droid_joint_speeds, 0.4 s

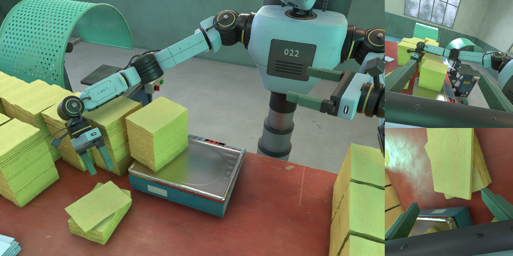R joints 56 49 -37 38 -83 83 -9, 551 -477 137, 29 57 -77, -15 -77 -62, 110. L joints 59 18 -17 89 -62 86 -36, 448 56 497, -25 -97 -7, -97 24 6, 110. Torso joints 337. Camera 1124 56 860, -74 -29 -61, -36 93 0

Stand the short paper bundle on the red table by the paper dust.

[0.25, 0.17, -0.01, 0.22, 0.01, 0.30, 0.17, 0.06, 0.00, 0.01, -0.26, 0.32, -0.34, -0.34, 0.55, 0.04, 0.000]
